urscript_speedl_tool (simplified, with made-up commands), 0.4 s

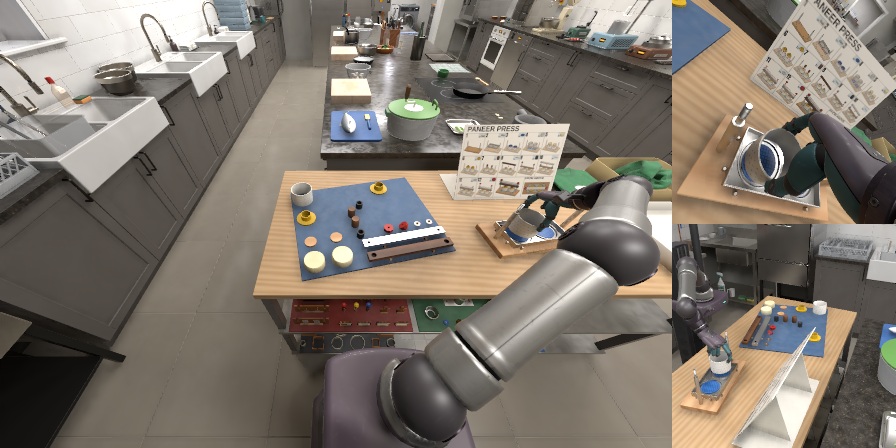R 660 547 520, 0 100 0, 0 0 100, 80, tips 15 2 125, 24 98 127, 6 95 125, -10 42 56, -22 42 51. Base. Head 0 48. Camera 1511, 0 74 67, 100 0 0

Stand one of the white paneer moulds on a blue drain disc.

speedl(in_tool([0.001, 0.000, 0.001, 0.00, 0.00, 0.00]), a=5)
rq_move(82)
set_thumb([0.000, 0.000, 0.000])
set_index([0.000, 0.000, 0.000])
set_middle([0.000, 0.000, 0.000])
set_ring([0.000, 0.000, 0.000])
set_little([0.000, 0.000, 0.000])
set_base([0.000, 0.000, 0.000])
set_head([0.00, 0.00])
